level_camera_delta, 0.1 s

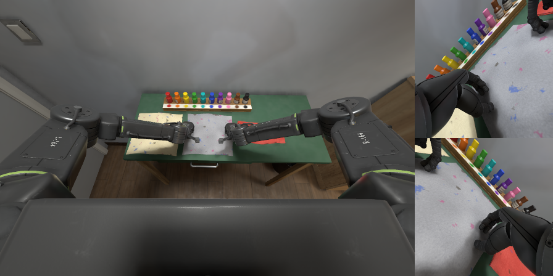R 108 680 374, 0 100 0, -11 0 99, 23, tips 13 23 104, 20 58 105, 6 58 105, -8 34 55, -18 33 49. L -88 681 382, 0 100 0, -17 0 -99, 23, tips 13 -22 104, 20 -58 105, 5 -58 105, -8 -34 55, -18 -33 50. Base. Head 0 62. Camera 1493, 0 88 47, 100 0 0

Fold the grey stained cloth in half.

R500502500499500500493t500507498i500497499m500497499r500500500l500500501 L500501500500500500493t500493499i500503500m500503500r500500500l500500499 B500500500 E500500
